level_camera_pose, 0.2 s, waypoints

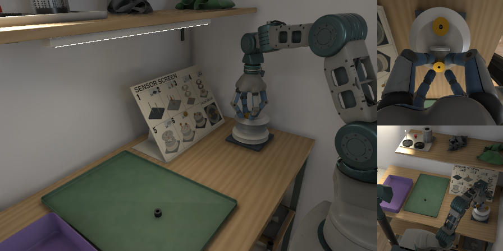R 220 396 886, 0 100 0, 15 0 -99, 37, tips 0 -28 157, 29 0 157, 0 28 157, -28 0 158. Base. Camera 532, -1 45 89, 100 3 0
R555599472500600500515500401037t500500500i500500500m500500500r500500500 B500500500

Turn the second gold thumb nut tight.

R555599472500600500526500403038
